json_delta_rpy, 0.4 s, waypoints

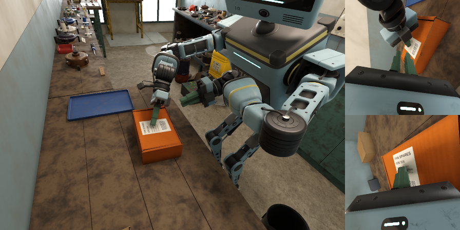R 621 53 89, 45 57 -69, -9 -74 -67, 0. L 497 58 163, 94 -10 -34, -34 4 -94, 12. Base. Camera 800 556 574, -36 -68 -64, -91 41 7

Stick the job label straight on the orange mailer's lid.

{"right": {"position": {"x": -5.0, "y": 0.8, "z": 7.0}, "rotation": {"roll": 0.0, "pitch": 0.1, "yaw": 0.1}}, "left": {"position": {"x": 0.0, "y": 0.0, "z": 6.0}}, "base": {"forward": 0.1, "left": -0.1, "turn_left": 0.0}}
